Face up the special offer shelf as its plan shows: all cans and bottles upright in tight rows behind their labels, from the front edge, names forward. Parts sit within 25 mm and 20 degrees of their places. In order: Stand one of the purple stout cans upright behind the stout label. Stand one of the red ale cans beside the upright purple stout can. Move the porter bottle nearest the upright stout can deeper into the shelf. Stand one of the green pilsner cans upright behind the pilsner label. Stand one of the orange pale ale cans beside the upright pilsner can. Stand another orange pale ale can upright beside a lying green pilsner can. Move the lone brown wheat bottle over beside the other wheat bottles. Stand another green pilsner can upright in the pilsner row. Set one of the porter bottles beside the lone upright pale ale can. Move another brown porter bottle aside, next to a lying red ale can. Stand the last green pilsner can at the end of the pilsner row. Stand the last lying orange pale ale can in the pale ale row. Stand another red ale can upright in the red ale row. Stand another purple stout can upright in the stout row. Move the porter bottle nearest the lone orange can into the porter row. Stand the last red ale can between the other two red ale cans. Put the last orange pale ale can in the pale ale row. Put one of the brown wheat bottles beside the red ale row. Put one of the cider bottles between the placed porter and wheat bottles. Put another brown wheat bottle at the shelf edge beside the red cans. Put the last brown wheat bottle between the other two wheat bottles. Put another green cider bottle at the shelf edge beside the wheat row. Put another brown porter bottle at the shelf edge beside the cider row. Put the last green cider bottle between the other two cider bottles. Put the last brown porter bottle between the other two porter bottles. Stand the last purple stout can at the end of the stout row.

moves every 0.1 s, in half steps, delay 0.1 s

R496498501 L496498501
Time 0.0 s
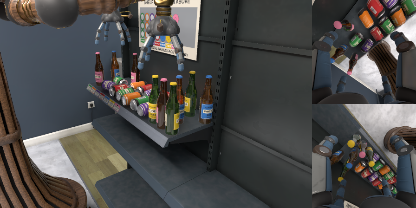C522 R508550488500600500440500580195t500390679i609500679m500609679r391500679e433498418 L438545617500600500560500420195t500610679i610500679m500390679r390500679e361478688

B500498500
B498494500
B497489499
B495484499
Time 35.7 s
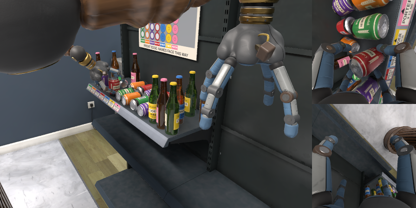C522 R547550367500600500444500583195t500390679i609500679m500609679r391500679e469498300 L439605588555574538496548412105t500562678i562500679m500438679r438500679e305525596

L499484502474500540500t500489500i488500500m500512500r512500500e584394527
L501484503474498540500t500498500i496500499m500504499r503500500e567450515
L501484503472496539500t500500501i499500500m500501500r501500500e557502507
L497486501470492538500t500500501i499500500m500501500r501500500e564506505
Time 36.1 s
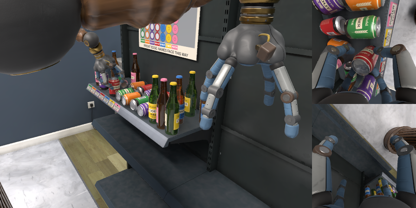C522 R547550367500600500444500583195t500390679i609500679m500609679r391500679e469498300 L439602587530593522486527405083t500552679i551500679m500450679r449500679e321506602

L497488501472488537500t500495499i493500499m500507499r507500499
L501490503477484530500t500498500i499500500m500501500r501500500
L501492503481484523500t500497500i498500500m500502500r502500500
L497494501487484514500t500494498i493500498m500507498r506500498
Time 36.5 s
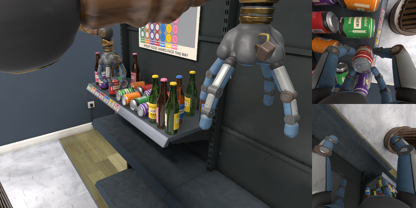C522 R547550367500600500444500583195t500390679i609500679m500609679r391500679e469498300 L438600587505600504491505400078t500550679i548500678m500452678r452500678e333505603

L497496501494486506500t500499500i499500500m500501500r501500500
Li501500501m500498501r499500501
L496500501500498500500i504500501m500496501
hold
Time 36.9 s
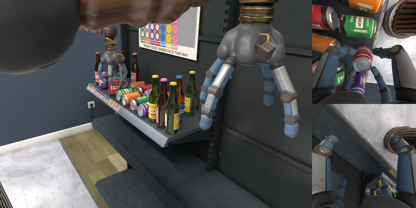C522 R547550367500600500444500583195t500390679i609500679m500609679r391500679e469498300 L438599587500600500499500400075t500548679i547500679m500453679r453500679e337506603

Li501500500m500499500
hold
hold
L501500503t500496500i496500500m500504500r504500500
L502498505t500494499i492500498m500509498r509500498
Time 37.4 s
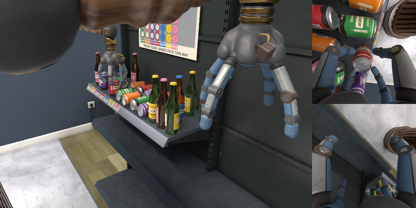C522 R547550367500600500444500583195t500390679i609500679m500609679r391500679e469498300 L438600587500600500499500400077t500548679i548500679m500452679r452500679e337506603

L501498503t500498500i499500500m500502500r502500500
Lt500495500i496500500m500504500r505500500
Lm500498501r503500501
Lt500495500r504500500
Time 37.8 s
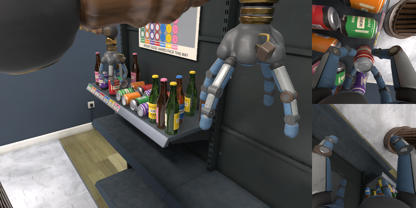C522 R547550367500600500444500583195t500390679i609500679m500609679r391500679e469498300 L439600587500600500499500400068t500544679i544500678m500456678r457500679e338506603

Lt500495500i496500500r499500500
Lt500498499i498500499m500503499r504500498
Lt500487495i481500493m500520493r521500492
Lt500477489i467500484m500535484r537500482
Lt500471485i459500477m500541478r543500476
L497496501t500472485
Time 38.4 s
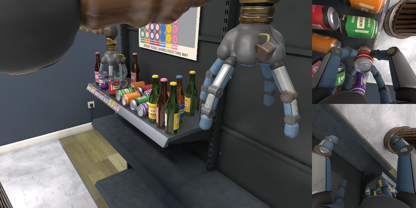C522 R547550367500600500444500583195t500390679i609500679m500609679r391500679e469498300 L439600587500600500499500400060t500538678i540500678m500459678r461500678e338506603

L497478501i460500478r541500477e506484500
L496458501t500473486e504470501
L492448504500510500500
L491450507500524500500
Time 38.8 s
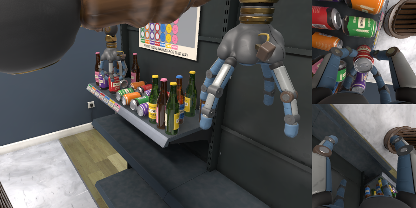C522 R547550367500600500444500583195t500390679i609500679m500609679r391500679e469498300 L439595588500600500498500400059t500537678i540500678m500459678r461500678e338502603

L488466517500546500500
L480490523500564500500e487492500
L478498528500576500500e487492500
L477498530500582500500e487500500
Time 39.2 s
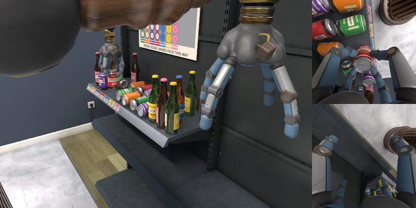C522 R547550367500600500444500583195t500390679i609500679m500609679r391500679e469499300 L436589591500600500459500409059t500537678i540500678m500459678r461500678e334499603

L478498528500584500500e481500500
L476498528500582500500e485496499
L476496528500582500500e485500499
L477496530500582500500e485500499
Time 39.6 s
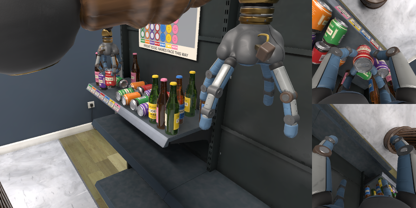C522 R547550367500600500444500583195t500390679i609500679m500609679r391500679e469499300 L431589598500600500412500452059t500537678i540500678m500459678r461500678e329498602

L478498528502582501500e485502499
L481508523502568501500e494506500
L486518516500550500500e494512500
L490534509500528500500e502518501
